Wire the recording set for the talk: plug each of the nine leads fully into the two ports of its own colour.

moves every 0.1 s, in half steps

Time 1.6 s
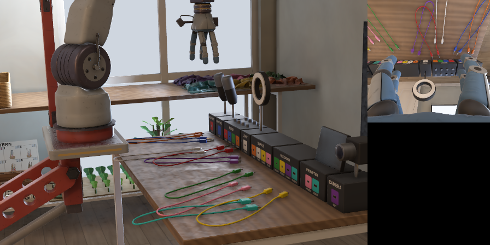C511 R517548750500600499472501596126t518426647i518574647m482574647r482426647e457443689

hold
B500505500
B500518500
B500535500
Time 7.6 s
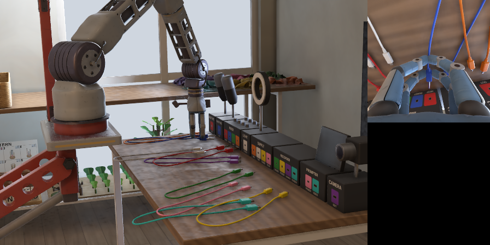C511 R511624795501600500490500600000t518494644i518504643m482511646r482489646e476482753

R536488431498466500500
R531504442500474500500
R523512462500486500500
R518514481
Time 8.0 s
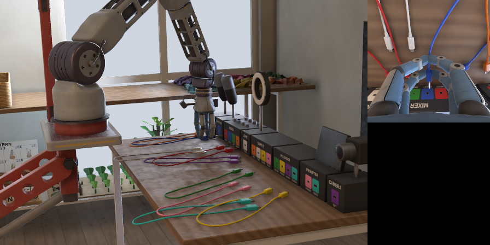C511 R517623784500600500472500596000t518494644i518504643m482511646r482489646e481480747

R514508495
R512502501
R510500503
R508500503
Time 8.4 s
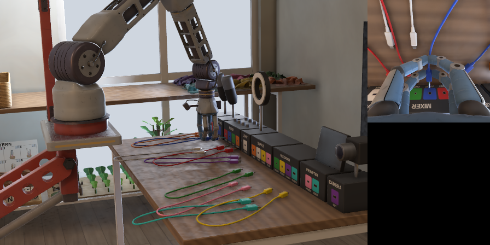C511 R520624783500600500472500596000t518494644i518504643m482511646r482489646e483482747

R506500502
R504500502
hold
hold
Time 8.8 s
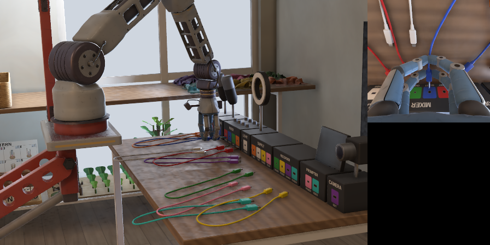C511 R521624784500600500472500596000t518494644i518504643m482511646r482489646e483482747

hold
R502500500500500498500
R504500502502500496500
R506500502502500494500
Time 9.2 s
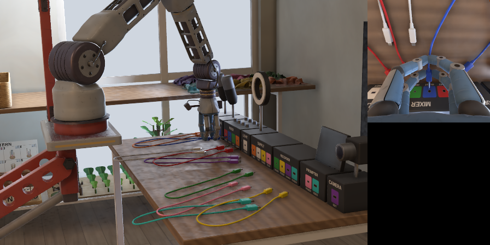C511 R521624784502600501472500596000t518494644i518504643m482511646r482489646e483482747

R508500503
R510500503500500496500
R512500503
R510500503
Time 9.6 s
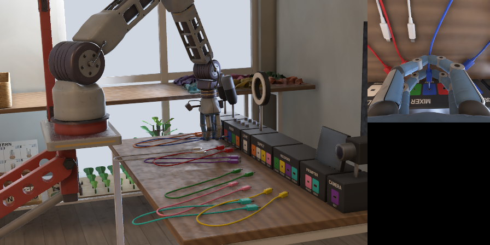C511 R523624784504600501472500596000t518494644i518504643m482511646r482489646e483482747

R512500503
R512500503
R512500503
R510500505
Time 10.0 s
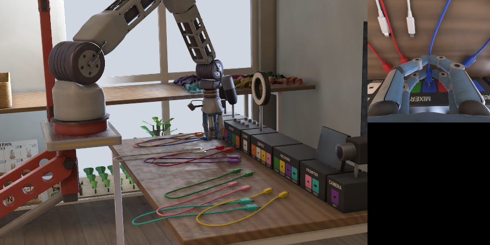C511 R525624785504600501472500596000t517494644i518504643m482511646r482489646e484483747

R510500503
R512500503
R514498505
R516498505
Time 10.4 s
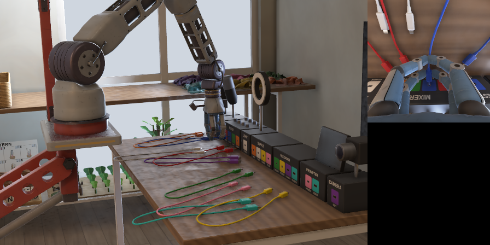C511 R527624786504600501472500596000t517494644i518504643m482511646r482489646e485484747

R516500505
R516500505
R518498505
R519498508
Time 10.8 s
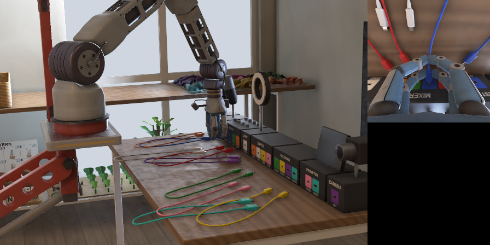C511 R528624786503600500472501596000t518494644i518504643m482511646r482489646e485485747

R521500508
R525500510
R521500508
R522500506
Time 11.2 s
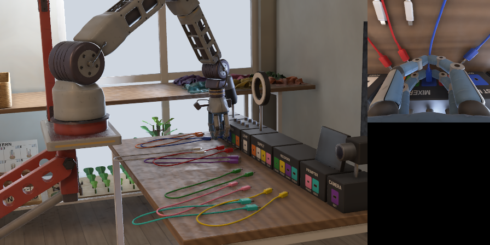C511 R531624787503600500472501596000t517494644i518504643m482511646r482489646e486486747

R522500506
R525500508
R529500510
R502502500500500500500
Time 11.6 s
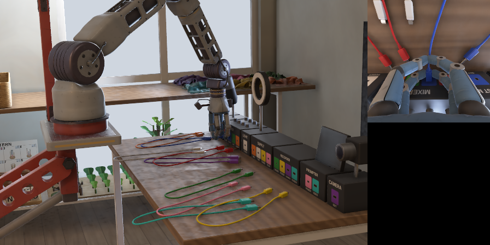C511 R531624787502600500472501596000t518494644i518504643m482511646r482489645e487486747

R500500500502500498500
hold
Rr500549459
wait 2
R502500500
Rt501526482i500464471m500455466r500544467
Rt501510494i500484490m500475487r500524487
Rt501494501i500507501m500499499r500500499
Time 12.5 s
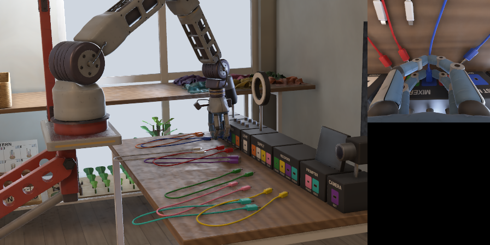C511 R530624786503600500472500596000t517493644i518504643m482511646r482488646e486486746

Rt501489503i500514504m500506501r500494501
Rt500488503i500517504m500507500r500494501
Rt500492502i500517504m500506500r500494501
Rt500498500i500510502m500503500r500497500
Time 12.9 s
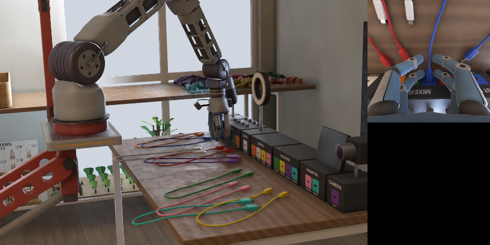C511 R531624786503600501472500596020t518481647i518518647m482518646r482483647e487486746

Rt500501500i500501500m500500501r500499500
Ri500497499m500499500r500501500
R500498500
R490484499
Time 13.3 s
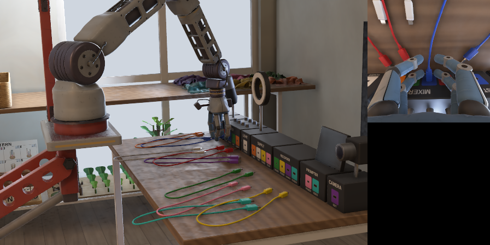C511 R531624786503600501472500596020t518482647i518519646m482518647r482482647e486486746

R478470502500502498500t500498500i500501500m500502500r500498500
R467464515502514500500
R465472533502528502500
R466482545500538502500
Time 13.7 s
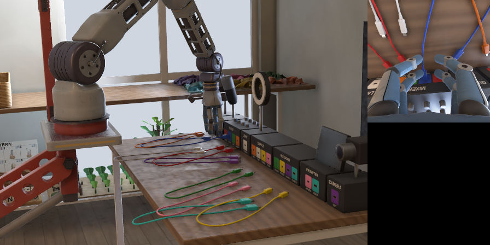C511 R524618791503600501485500599023t518480647i518520646m482520647r482480647e482481747

R470488554500540502500
R471494556500540502500
R473500556502540504500
R475504558502540504500
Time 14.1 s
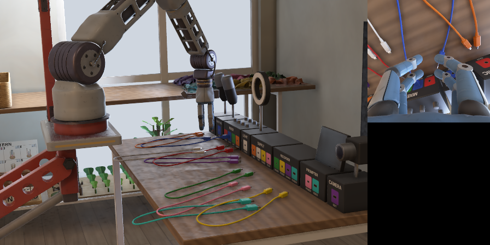C511 R519617802502600500513500599023t518480647i518520646m482520647r482480647e477482752

R477508556500540502500
R480518551500532502500
R482526543502524502500
R490530525
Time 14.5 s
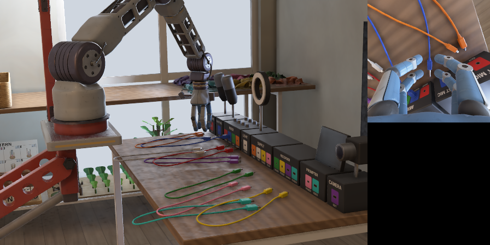C511 R515621811501600500533500594023t518480647i518520646m482520647r482480647e476488758

R495524514500504500500
R498516502
hold
hold
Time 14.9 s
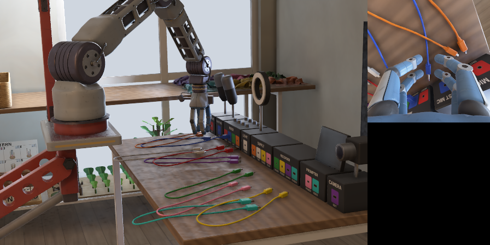C511 R514623812501600500534500594023t518480647i518520646m482520647r482480647e476491760

hold
R500512498
R500524498t500502500i500499500m500498500r500502500
R498532498t500506500i500495500m500495500r500505500
R498528498
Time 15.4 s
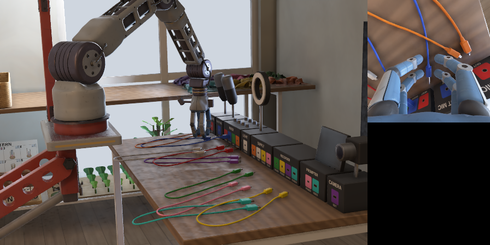C511 R514627812501600500534500594021t518482647i518519646m482518647r482482647e476493761

R500520498t500506500i500495500m500495500r500505500
R500512500t500505500i500495500m500495500r500505500
Ri500495500m500495500r500505500
Rt500501499i500499499m500498499r500502499
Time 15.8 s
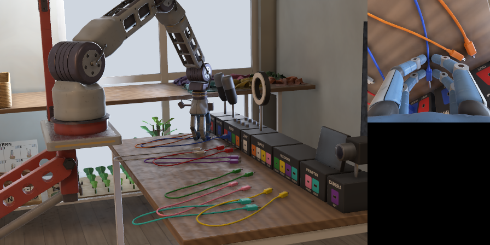C511 R514630811501600500534500594009t518488647i518514647m482514647r482486647e477495761

Rt500511494i500484492m500482491r500518491
Rt500521488i500472483m500469482r500531482
Rt500522487i500470481m500466479r500535479
Rt500522487i500470480m500463476r500537476
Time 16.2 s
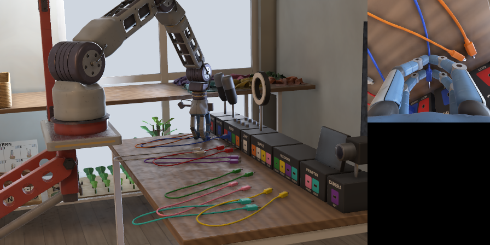C511 R514630812501600500534500594000t518495644i518506643m482512646r482488645e477495762

Rt500522486i500468478m500461474r500539474
R500492498500494500500t500529479i500460467m500453462r500546463
R498484498500486500500t500529478i500459465m500452460r500547461
R498480496500476500500
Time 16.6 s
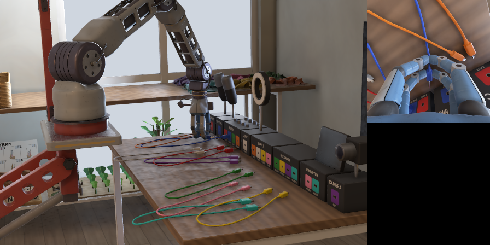C511 R514628811501600500530500596000t518496643i518506643m482512645r482489645e477494761

R496484496500468500500r500547461
R497484494500464500500
R494484496500462500500
R494484496500464500500t500529478
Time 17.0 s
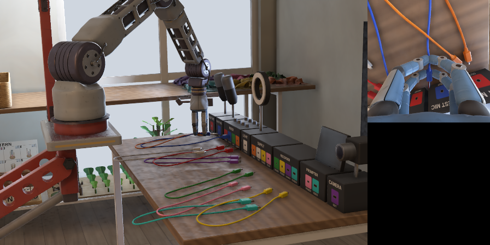C511 R513625810501600500510500600000t518496643i518506643m482512645r482489645e476491760

R494486498500464500500
R492490497500464500500
R490494501500464500500
R490502503500472500500
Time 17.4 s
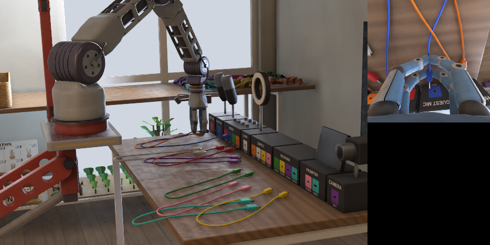C511 R512623810500600500481500598000t518496643i518506643m482512645r482489645e475488759

R492508505500482500500
R498508504500490500500
R506502504
R512500505
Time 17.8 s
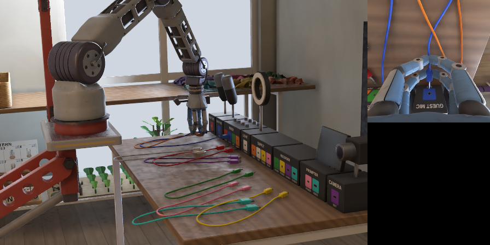C511 R511624811500600501472500596000t518496643i518506643m482512645r482489645e474489760

R510500503
R508500501
hold
hold
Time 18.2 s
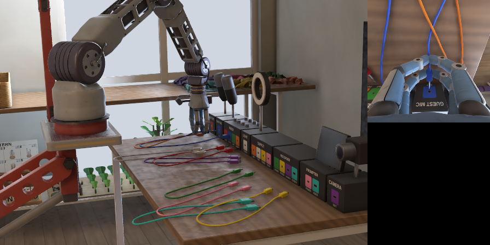C511 R513624811500600501472500596000t518496643i518506643m482512645r482489645e475490760

R500500502
hold
hold
hold
R502500500
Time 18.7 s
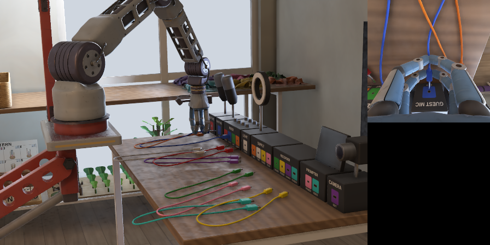C511 R513624812500600501472500596000t518496643i518506643m482512645r482489645e475490760

R504500498500498498500
R508500499500498496500
R508500501500498494500
R510500503
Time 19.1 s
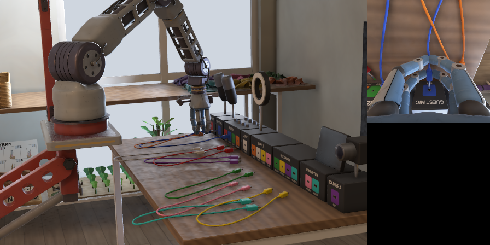C511 R514624812503600501471500596000t518496643i518506643m482512645r482489645e475490760

R510500503
R512500503
R510500503
R510502503i500459466
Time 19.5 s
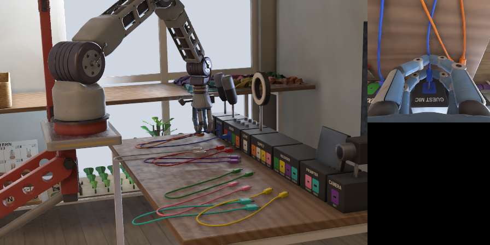C511 R516624812503600501471500596000t518496643i518506643m482512645r482489645e476491760

R510502503
R512500503
R512498503
R512500503
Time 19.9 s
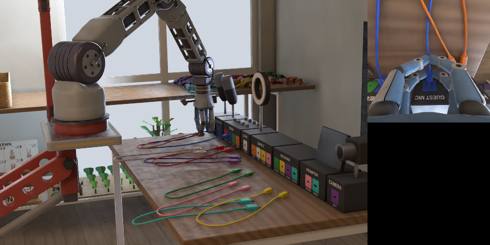C511 R519624813503600501471500596000t519496643i518506643m482512645r482489645e477492760

R512500505
R514500505
R514498505
R514500503
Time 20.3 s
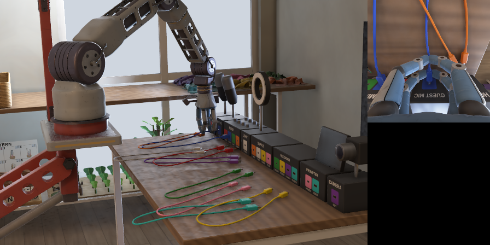C511 R520624813503600501471500596000t519496643i518506643m482512645r482489645e478493760

R516500505
R518500505
R520498506
R518500505
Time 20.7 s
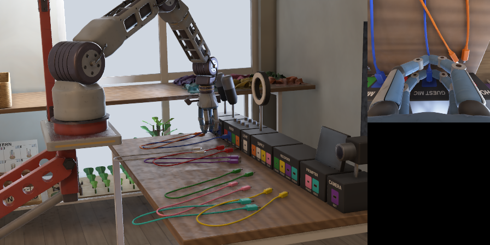C511 R522624814503600501471500596000t519496643i518506643m482512645r482489645e479495760

R518500505
R518500505
R520500506
R523500508502500498500m500452461
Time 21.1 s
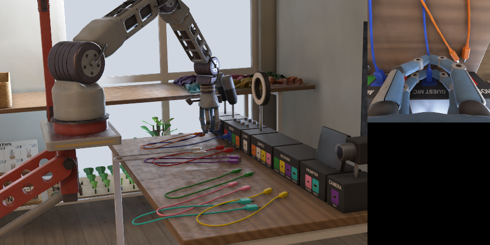C511 R523624814503600500471501596000t519496643i518506643m482512645r482489645e479496760

R527498508
R529498510
R500500502502500498500
hold
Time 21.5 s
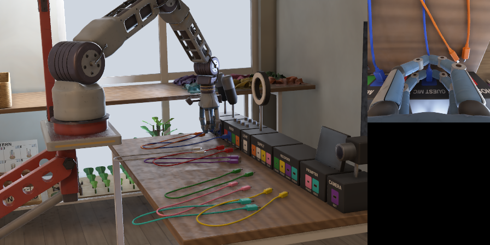C511 R523624814503600501471500596000t519496643i518506643m482512645r482489645e479495760

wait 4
R502500500t500526482i500463471m500455466r500544467
R500500500t500512493i500479488m500471484r500527485
Rt500494501i500502500m500496498r500503498
R502500500t500487503i500512503m500505501r500494501
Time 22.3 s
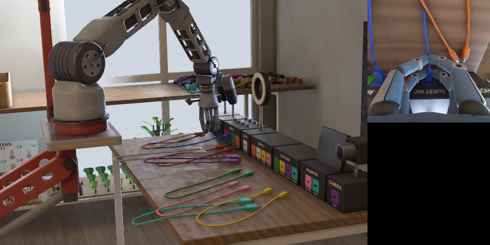C511 R523624814503600501471500596000t519494643i518506643m482512646r482488645e479495760

Rt500486504i500514504m500506501r500493501
Ri500515504m500506501r500493501
Rt500497501i500506502m500503501r500496501
Ri500501500m500501500r500499500
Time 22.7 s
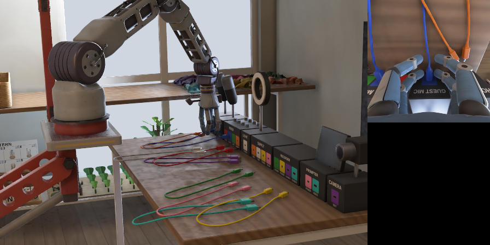C511 R523624814503600501471500596023t519481647i518520647m482518647r482481646e479495760

Ri500498499m500499500r500501500
Rt500501500i500498500
hold
R500500502i500499500
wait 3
R488484499
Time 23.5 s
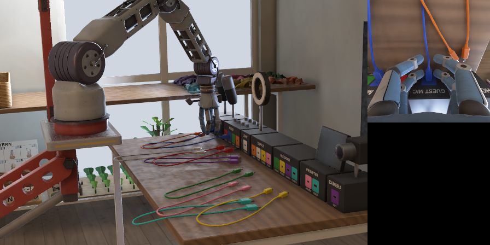C511 R523624814503600501471500596019t519483647i518518647m482517647r482482646e479495760

R474470502t500498500i500502500m500502500r500499500
R454460522500506500500
R444468550500510504500i500501500
R440480571500512504500
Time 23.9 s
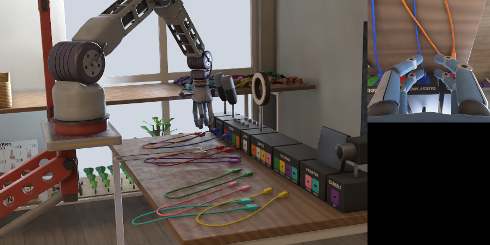C511 R515618819503600501474500597022t519481647i518519647m482519647r482481646e474490761

R449498578500512504500
R458516567500510504500
R472530548500506504500
R484532525
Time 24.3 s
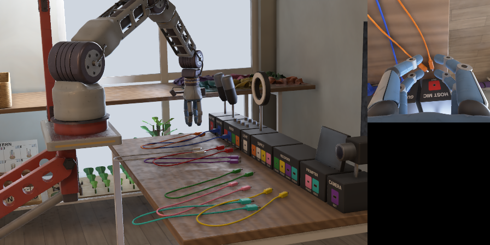C511 R507620832500600500481500598022t519481647i518519647m482519647r482481646e469497768

R495528510
R500514502
hold
R500500500
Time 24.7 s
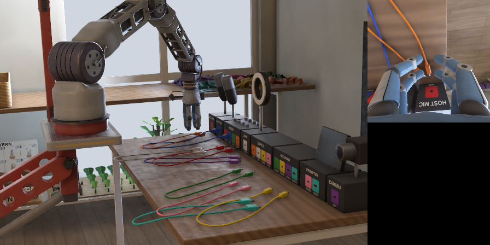C511 R506623833500600500481500598022t519481647i518519647m482519647r482481646e469500769

hold
hold
R498512496500492500500
R499522492500484500500t500502500i500498500m500498500r500501500
R499530492498484500500t500506500i500495500m500495500r500504500
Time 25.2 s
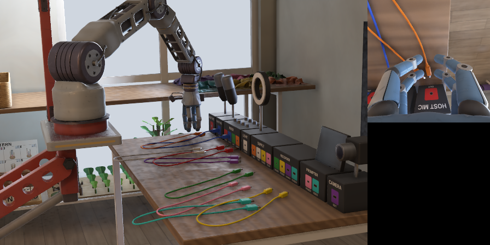C511 R506626832500600500476500597022t519481647i518519647m482519647r482481646e470501769

R500526496500490500500
R500520498500494500500t500506500i500495500m500495500r500504500
R500512498t500505500i500495500m500495500r500504500
R500506500m500495500r500504500
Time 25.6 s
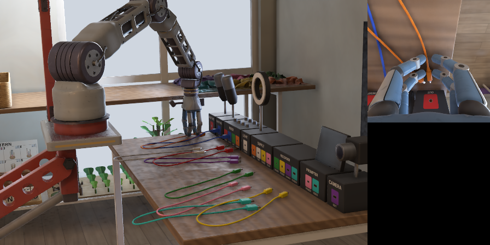C511 R506630832500600500471500596009t519488647i518513647m482514647r482486646e470504770

Rt500501500i500499500m500499500r500502500
Rt500506498i500492497m500491497r500508497
Rt500511495i500485493m500484493r500515493
Rt500512494i500484492m500482491r500517492
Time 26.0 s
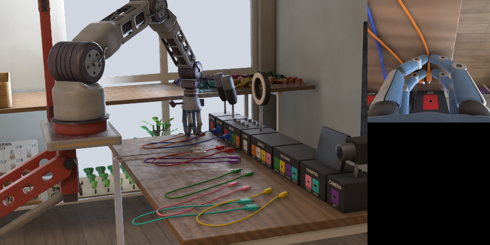C511 R506630832500600500471500596000t519493646i518507645m482512647r482488646e470504770

Rt500497501i500503502m500498500r500503501
R500498500t500503499i500495499m500491497r500508498
R494482500t500518490i500475485m500471483r500529484
R484468499t500532478i500459467m500454464r500545465
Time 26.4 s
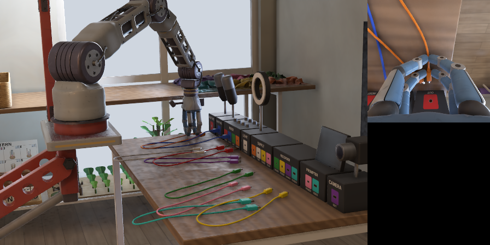C511 R506629832500600500471500596000t519493645i518506645m482511647r482488647e470503770

R452460496t500535474i500455459m500450457r500549458
R422470494500502500500m500451458r500548459
R400486492i500456461m500452459
R402502490
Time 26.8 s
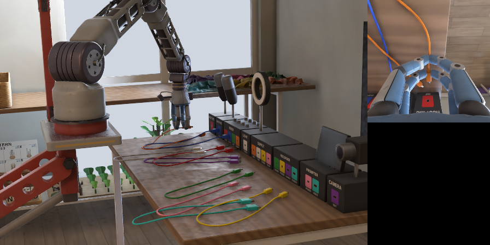C511 R492623831500600500472500596000t519496644i518505644m482510646r482489646e462493769

R418518491498502500500
R440526495
R466532497
R486526499
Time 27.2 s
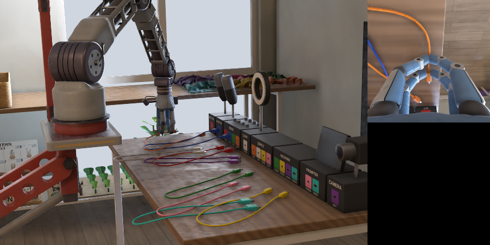C511 R479627829501600500472501596000t519496644i518505644m482510646r482489646e455493772

R500516500
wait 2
R500500500
hold
Rt500528479i500459466m500455464r500545465
Rt500513491i500477485m500472483r500528483
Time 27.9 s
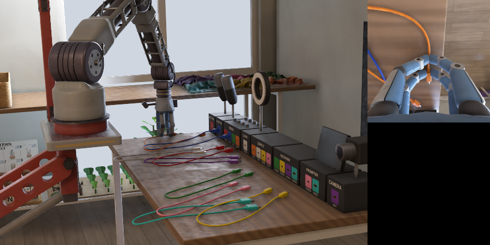C511 R479629829500600500472500596000t519496644i518505644m482510646r482489646e456494772

Rt500494500i500502499m500498498r500503498
Rt500486503i500513502m500508501r500493501
Rt500485503i500516503m500509501r500493501
Rt500491502i500512503m500509501r500493501
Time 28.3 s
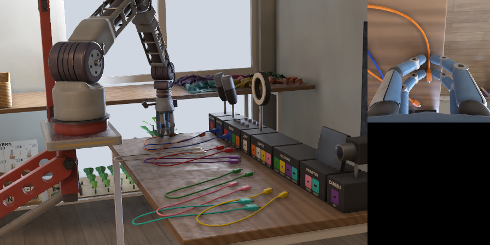C511 R479629829500600500472500596013t519484646i518514646m482515646r482484646e456494772

Ri500505501m500504500r500496500
Rm500501500r500499500
Rm500499500r500501500
hold
